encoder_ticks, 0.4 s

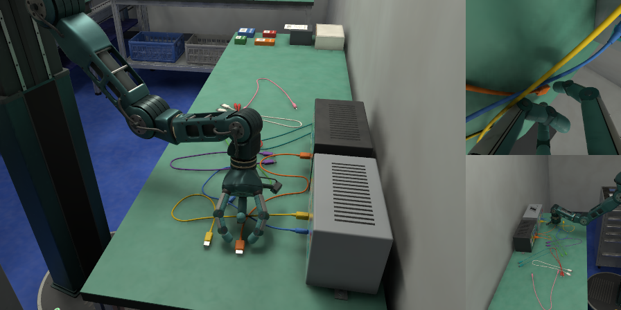R joints 2 37 69 -9 -103 64, 621 -139 870, 27 -71 -65, 24 -61 76, 40, tips 0 29 106, 24 14 152, -24 14 153. Torso joints 649. Base. Camera 868 -692 1488, -36 75 -56, 91 42 -1
2074,2472,2835,1949,877,2781,40,0,29,106,24,14,152,-24,14,153,649,0,0,2048

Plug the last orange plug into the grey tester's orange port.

2073,2465,2815,1949,904,2784,40,0,29,106,24,14,152,-24,14,153,649,0,0,2048
